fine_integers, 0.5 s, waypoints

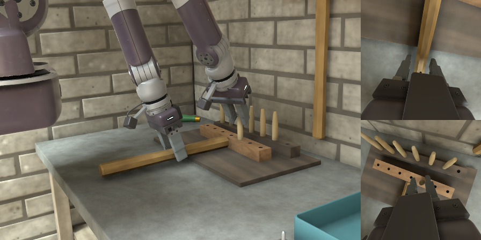R 615 5 101, 50 24 -83, 45 -90 1, 25. L 448 52 29, 30 -1 -95, -1 -100 0, 50. Base. Camera -1 -812 348, 46 85 -23, 87 -49 -5
61544,519,10125,-28206,-6689,-8504,2471,44805,5176,2938,31015,-223,4813,4975,0,0,0

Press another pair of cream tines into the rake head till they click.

61764,680,12866,-27634,-7883,-8301,2971,47292,6606,10836,30405,-1957,5871,2975,5,-2,-2
